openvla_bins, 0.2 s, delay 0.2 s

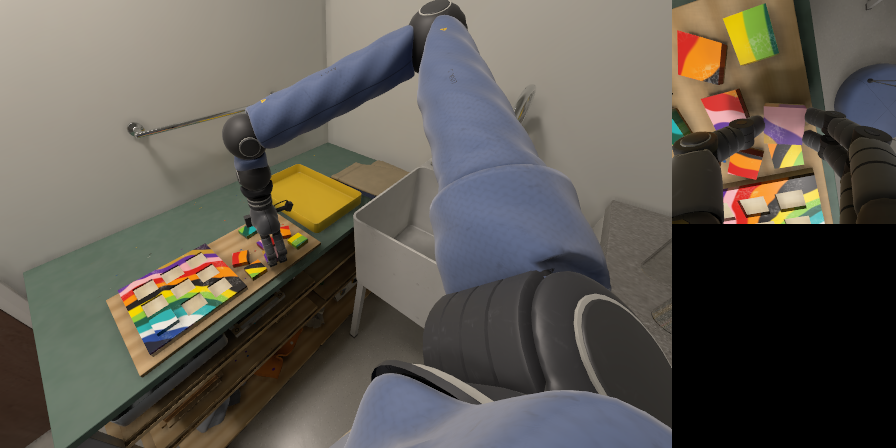R -194 84 756, 0 76 65, 50 56 -66, 45, tips 0 -34 176, 15 33 178, -15 34 178. Head -42 40. Camera 615, 0 -76 -65

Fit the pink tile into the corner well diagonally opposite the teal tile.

83 125 124 128 174 167 52 128 128 128 128 128 128 128 128 128 128 128
